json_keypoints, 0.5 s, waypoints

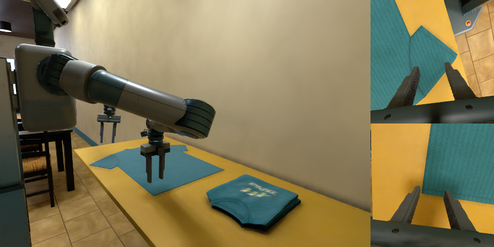R 407 -237 872, 0 0 -100, 100 1 0, 52. L 355 236 946, -12 0 -99, -97 21 11, 55. Base. Camera -56 -977 1293, 64 75 -18, 76 -64 3
{"right": {"points": [407.2, -237.0, 991.7, 370.7, -237.3, 871.8, 442.7, -236.7, 871.5]}, "left": {"points": [368.9, 236.2, 1064.9, 318.6, 244.1, 949.9, 391.4, 228.0, 941.4]}, "base": [0.0, 0.0, 0.000]}

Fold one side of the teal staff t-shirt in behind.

{"right": {"points": [407.7, -237.2, 983.4, 374.3, -237.2, 863.5, 440.3, -236.6, 863.3]}, "left": {"points": [325.8, 244.4, 987.2, 278.7, 244.2, 872.0, 344.2, 244.7, 864.1]}}
